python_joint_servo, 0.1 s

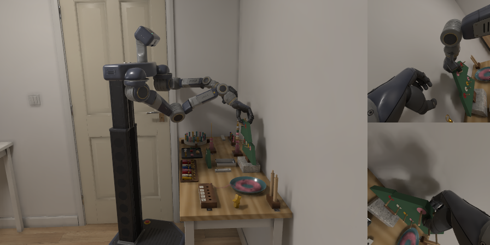R joints -54 63 38 60 -59 -72 -9, 623 45 269, 15 -42 -89, 95 31 2, 15, tips 16 32 124, 21 62 125, 5 62 125, -13 61 122, -28 59 109. L joints 87 84 -88 107 119 -26 -36, 520 260 367, 47 -33 -82, -68 46 -57, 31, tips 15 -23 125, 21 -70 125, 4 -69 125, -13 -70 122, -27 -73 109. Torso joints 664. Base. Camera 667 -1543 664, -24 94 -24, 97 24 -2
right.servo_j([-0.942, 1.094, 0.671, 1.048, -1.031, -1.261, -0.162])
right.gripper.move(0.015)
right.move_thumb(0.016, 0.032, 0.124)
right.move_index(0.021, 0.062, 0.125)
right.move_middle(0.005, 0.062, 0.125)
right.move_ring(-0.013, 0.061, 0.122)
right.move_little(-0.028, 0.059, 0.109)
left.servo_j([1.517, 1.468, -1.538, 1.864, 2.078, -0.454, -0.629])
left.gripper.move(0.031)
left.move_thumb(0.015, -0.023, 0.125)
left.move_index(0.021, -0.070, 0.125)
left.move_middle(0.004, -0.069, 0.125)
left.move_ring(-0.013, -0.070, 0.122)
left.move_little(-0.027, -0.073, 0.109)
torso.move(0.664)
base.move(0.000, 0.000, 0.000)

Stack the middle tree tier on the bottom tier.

right.servo_j([-0.903, 1.144, 0.657, 0.902, -1.057, -1.211, -0.082])
right.gripper.move(0.000)
right.move_thumb(0.016, 0.054, 0.116)
right.move_index(0.020, 0.049, 0.121)
right.move_middle(0.004, 0.057, 0.123)
right.move_ring(-0.012, 0.058, 0.121)
right.move_little(-0.028, 0.058, 0.109)
left.servo_j([1.519, 1.471, -1.536, 1.866, 2.079, -0.454, -0.627])
left.gripper.move(0.032)
torso.move(0.663)
